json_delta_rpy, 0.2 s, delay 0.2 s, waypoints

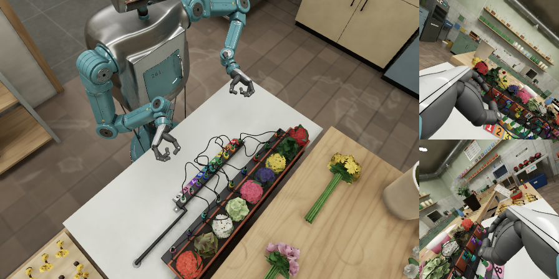R 434 -240 1037, 96 -7 -26, -7 -100 -1, 7, tips 18 31 107, 18 63 108, 7 44 75. L 426 172 1029, 45 -87 -20, -89 -46 0, 16, tips 18 -25 106, 17 -69 107, 6 -44 74. Base. Camera 790 -507 1945, -30 40 -87, 74 67 5

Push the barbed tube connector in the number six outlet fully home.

{"right": {"position": {"x": 0.5, "y": -10.1, "z": 9.7}, "rotation": {"roll": -0.2, "pitch": -0.1, "yaw": -0.2}, "thumb": {"thumb_x": 0.1, "thumb_y": 0.1, "thumb_z": 0.0}, "index": {"index_x": -0.5, "index_y": 0.2, "index_z": 0.1}, "middle": {"middle_x": 0.0, "middle_y": 0.1, "middle_z": 0.2}}, "left": {"position": {"x": 0.0, "y": -0.1, "z": -1.0}, "thumb": {"thumb_x": 0.0, "thumb_y": 0.3, "thumb_z": -0.1}, "index": {"index_x": -0.4, "index_y": -0.6, "index_z": -0.2}, "middle": {"middle_x": 0.0, "middle_y": -0.2, "middle_z": 0.2}}, "base": {"forward": 0.0, "left": 0.4, "turn_left": 0.0}}
